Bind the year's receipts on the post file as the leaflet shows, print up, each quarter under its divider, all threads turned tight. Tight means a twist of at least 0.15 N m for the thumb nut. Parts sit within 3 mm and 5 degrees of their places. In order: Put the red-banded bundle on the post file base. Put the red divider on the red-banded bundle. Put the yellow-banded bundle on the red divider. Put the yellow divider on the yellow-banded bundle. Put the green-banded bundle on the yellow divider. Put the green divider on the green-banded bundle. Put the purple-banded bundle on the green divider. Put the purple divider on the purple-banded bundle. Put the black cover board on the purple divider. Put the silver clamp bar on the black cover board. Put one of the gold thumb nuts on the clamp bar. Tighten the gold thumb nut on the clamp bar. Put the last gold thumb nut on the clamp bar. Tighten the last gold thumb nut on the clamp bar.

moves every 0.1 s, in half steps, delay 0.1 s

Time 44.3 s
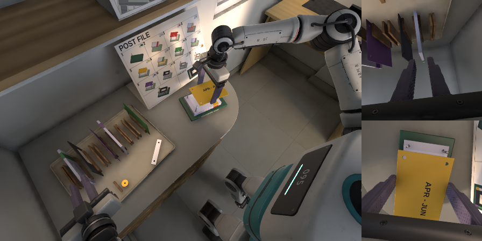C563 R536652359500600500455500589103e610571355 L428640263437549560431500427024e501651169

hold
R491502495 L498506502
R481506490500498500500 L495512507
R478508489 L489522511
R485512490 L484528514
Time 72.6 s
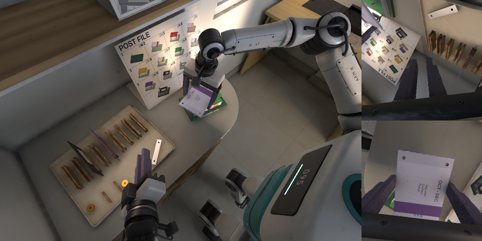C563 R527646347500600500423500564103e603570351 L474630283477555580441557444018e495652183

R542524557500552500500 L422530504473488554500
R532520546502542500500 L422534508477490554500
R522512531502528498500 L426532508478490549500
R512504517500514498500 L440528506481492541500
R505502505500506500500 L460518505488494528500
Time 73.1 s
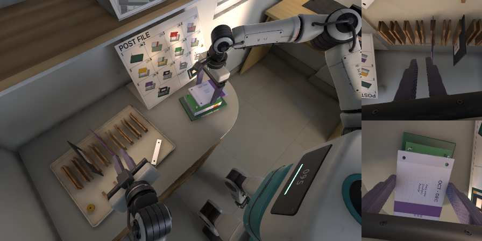C563 R536651359500600500453500588103e610571354 L453638284443553563431510429018e493649182

L480510505494498515500
L492504503
hold
hold
hold
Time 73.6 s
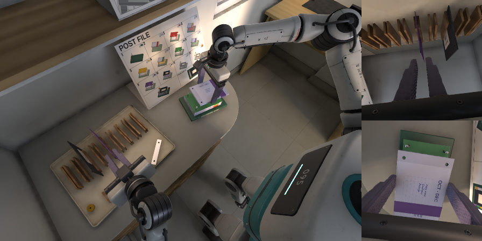C563 R536651359500600500455500589103e610571354 L449640285437550560431500427018e493649182

R489500495 L498504502
R481502490 L495512505
R478506489500498500500 L489522510
R481508490 L486528514
R489512495 L484532516500498500500
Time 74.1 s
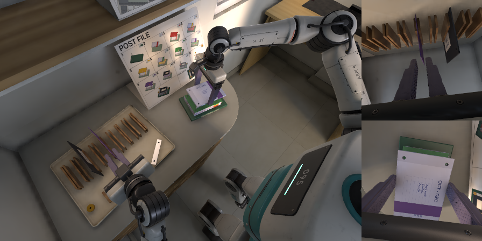C563 R532652357500600500454500589103e606572353 L447645287437550560431500428018e494650183

R496516499 L482534517
R500526500 L484534516502500502500
R500536500 L484530516
R500534500 L487524512
R500524500 L493514507
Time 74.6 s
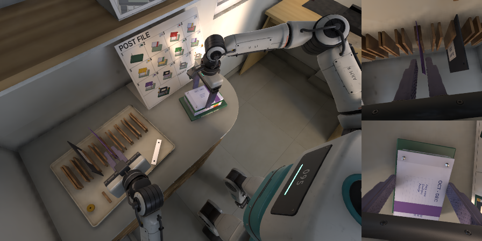C563 R531660357500600500454500589103e605575354 L442653291436549560432500427018e497654185

R500512500 L498506502
hold
hold
R500500498500500500514 L500500500500498500482
hold
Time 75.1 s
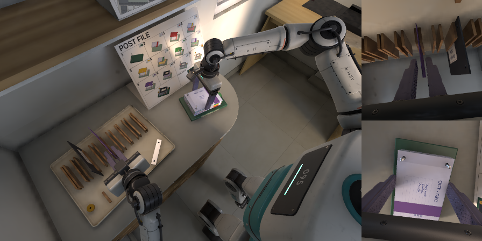C563 R531661357500600500454500589103e604576354 L442654291436549559432500427018e497654185

L500500500
hold
hold
hold
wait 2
R500488502 L502488498
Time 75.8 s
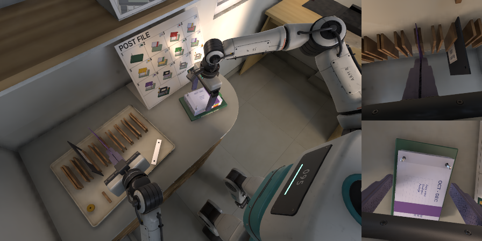C563 R531661357500600500454500589117e604576354 L442654291436549559432500427001e497654185

R500472500 L505474495
R497452494500494500500 L509450493
R492438485500486500500e496470484 L513430488
R480440468500470500500 L516414486
R467450450500452500500 L518408485502502498500
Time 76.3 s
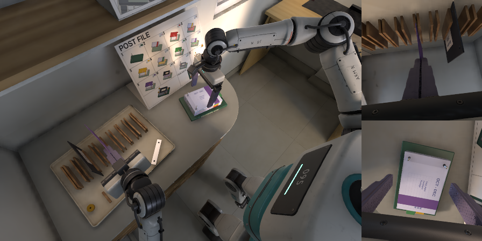C563 R529649353499600500443499582117e604570351 L445639289436549559432500426001e492649188

R462458440500444498500 L525422491505504491500
R460460439500442498511 L534442500510504483500
R460460439500440500500 L548470510518508471500
R460460439500440500500 L559494520525512462500
R460460439500442500500 L564508524528514456500
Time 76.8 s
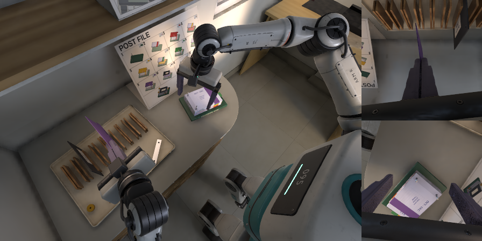C563 R518637337500600500408500540128e593569343 L456626290451552570430524433001e490647193

R459460437500442500500 L566512526530514454500
R460460439500442500500 L566512528530514452500
R462460439500442500500 L566512528530514452500
R464464444500446500500 L566510526530514454500
R467468452500452500500 L568508523530514454500
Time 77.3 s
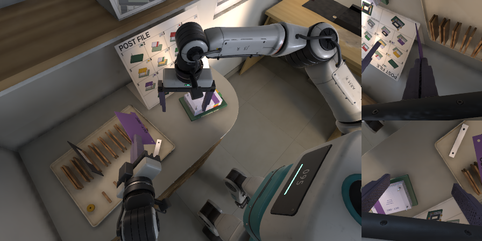C563 R507626320500600500401500486128e581568331 L474629297484544588444570455001e500660195

R477478465500466500500 L566506524530514454500
R487486478500480502500 L564506524530514454500
R493494491500490502500 L566506524530514452500
L565504522530512454500e585546519
L557502519529512458500e585538519
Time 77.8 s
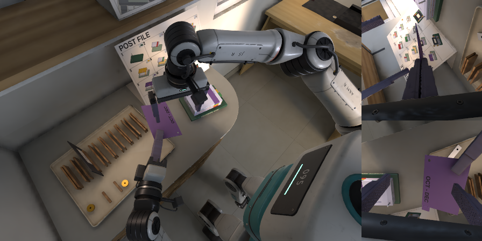C563 R504622314500600500405500468128e577568325 L492630303511518598479597485001e520673199

L549502518525512462500
L534502512517508474500
L521502507510504485500
L510500503505502493500
hold
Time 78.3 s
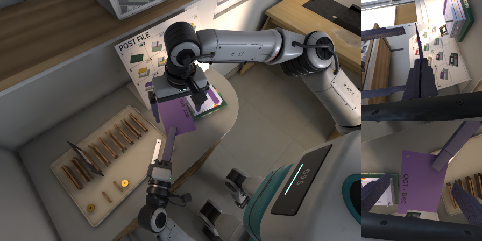C563 R504623315500600500405500468128e577568326 L501631306519500598500600500001e533678201

hold
R500508500500500500489
R500518500
R500532502e501506508
R500540502e501508510
R500532500
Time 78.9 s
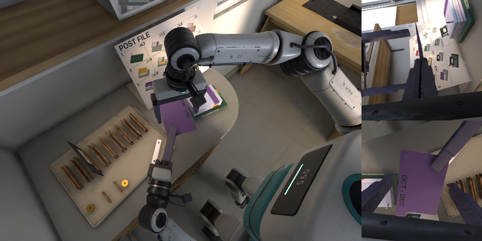C563 R504628315500600500405500468117e577569327 L501631306519500598500600500001e533678201

R500520500
R500510500
R500506500
hold
hold
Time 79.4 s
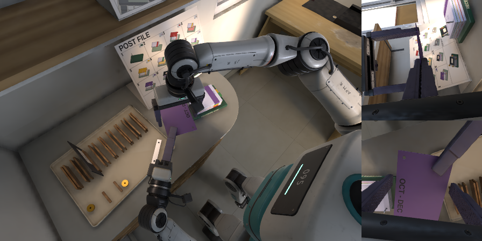C563 R504632315500600500405500468117e577570328 L501631306519500598500600500001e533678201

R500500500500502498480
hold
R500500500500500500500
hold
R500500500
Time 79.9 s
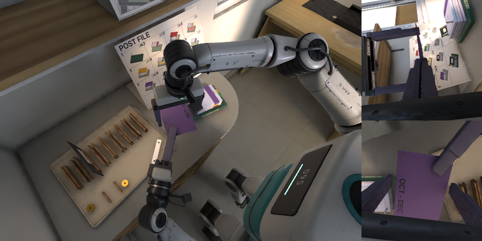C563 R504632315500600500405501469117e577571328 L501631306519500598500600500001e533678201

hold
hold
hold
hold
hold
